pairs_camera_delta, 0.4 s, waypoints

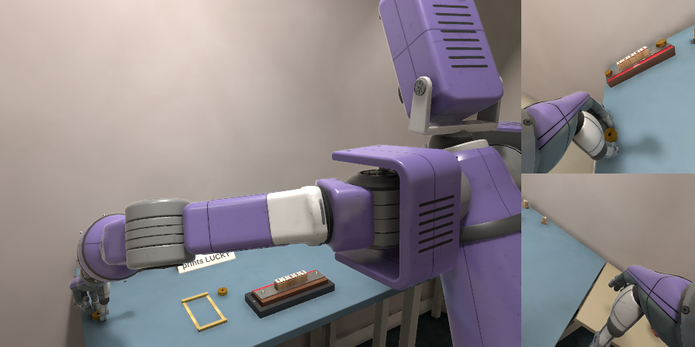R 462 61 1150, 1 96 27, -49 -23 84, 96, tips 15 -12 123, 21 106 124, 4 106 125, -13 107 122. L -385 329 861, 1 96 27, 78 16 -61, 28, tips 15 -25 124, 24 -68 125, 6 -69 125, -10 -40 66. Base. Camera 561, -1 -96 -27

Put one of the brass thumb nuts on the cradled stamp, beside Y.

R: rotation rx=-0.1 ry=+0.0 rz=-0.1 | L: position x=+0 y=+1 z=+0 grip=-23 thumb thumb_x=+0 thumb_y=-7 thumb_z=+0 index index_x=+0 index_y=+8 index_z=+0 middle middle_x=+0 middle_y=+8 middle_z=+0 ring ring_x=+0 ring_y=+0 ring_z=+0
